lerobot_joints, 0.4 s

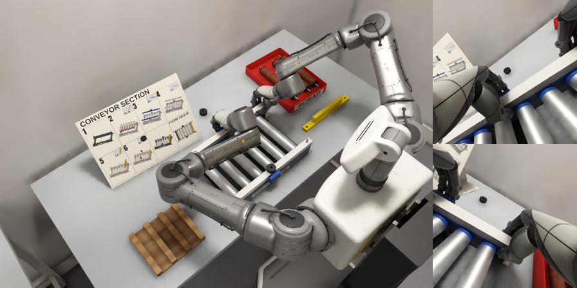R joints 101 59 -113 106 -124 37 -89, 631 -165 70, 1 14 -99, 100 5 2, 17, tips 15 32 134, 25 65 136, 7 65 135, -11 65 131. L joints 73 37 -82 115 36 -87 99, 633 15 78, 5 0 -100, -100 -4 -5, 33, tips 14 -24 134, 25 -73 135, 6 -74 135, -11 -74 131. Torso joints 696. Base. Camera -102 595 1303, 47 -34 -82, -62 -79 -3
{"right_j1.pos": 100.8, "right_j2.pos": 59.0, "right_j3.pos": -113.3, "right_j4.pos": 105.9, "right_j5.pos": -123.6, "right_j6.pos": 37.2, "right_j7.pos": -89.5, "right_grip.pos": 16, "right_thumb_x.pos": 15.5, "right_thumb_y.pos": 32.0, "right_thumb_z.pos": 134.3, "right_index_x.pos": 24.9, "right_index_y.pos": 65.0, "right_index_z.pos": 135.5, "right_middle_x.pos": 6.8, "right_middle_y.pos": 65.4, "right_middle_z.pos": 135.4, "right_ring_x.pos": -11.2, "right_ring_y.pos": 64.6, "right_ring_z.pos": 131.2, "left_j1.pos": 73.3, "left_j2.pos": 37.4, "left_j3.pos": -81.7, "left_j4.pos": 115.5, "left_j5.pos": 35.6, "left_j6.pos": -86.8, "left_j7.pos": 99.5, "left_grip.pos": 32, "left_thumb_x.pos": 14.2, "left_thumb_y.pos": -23.7, "left_thumb_z.pos": 134.0, "left_index_x.pos": 25.3, "left_index_y.pos": -73.0, "left_index_z.pos": 134.9, "left_middle_x.pos": 6.0, "left_middle_y.pos": -73.5, "left_middle_z.pos": 134.9, "left_ring_x.pos": -11.1, "left_ring_y.pos": -73.9, "left_ring_z.pos": 131.1, "t1.pos": 695.5, "forward.pos": 0.0, "left.pos": 0.0, "turn_left.pos": 0.0}

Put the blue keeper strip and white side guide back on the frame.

{"right_j1.pos": 100.8, "right_j2.pos": 59.1, "right_j3.pos": -113.2, "right_j4.pos": 106.0, "right_j5.pos": -123.8, "right_j6.pos": 37.3, "right_j7.pos": -89.3, "right_grip.pos": 19, "right_thumb_x.pos": 15.3, "right_thumb_y.pos": 30.2, "right_thumb_z.pos": 134.1, "right_index_x.pos": 24.8, "right_index_y.pos": 66.7, "right_index_z.pos": 135.5, "right_middle_x.pos": 6.9, "right_middle_y.pos": 66.4, "right_middle_z.pos": 135.4, "right_ring_x.pos": -11.2, "right_ring_y.pos": 65.9, "right_ring_z.pos": 131.0, "left_j1.pos": 73.3, "left_j2.pos": 37.4, "left_j3.pos": -81.6, "left_j4.pos": 115.5, "left_j5.pos": 35.6, "left_j6.pos": -86.8, "left_j7.pos": 99.5, "left_grip.pos": 35, "left_thumb_x.pos": 14.1, "left_thumb_y.pos": -22.4, "left_thumb_z.pos": 134.0, "left_index_x.pos": 25.2, "left_index_y.pos": -74.2, "left_index_z.pos": 134.9, "left_middle_x.pos": 6.0, "left_middle_y.pos": -74.6, "left_middle_z.pos": 134.9, "left_ring_x.pos": -11.1, "left_ring_y.pos": -75.0, "left_ring_z.pos": 131.2, "t1.pos": 695.3, "forward.pos": 0.0, "left.pos": 0.0, "turn_left.pos": 0.0}
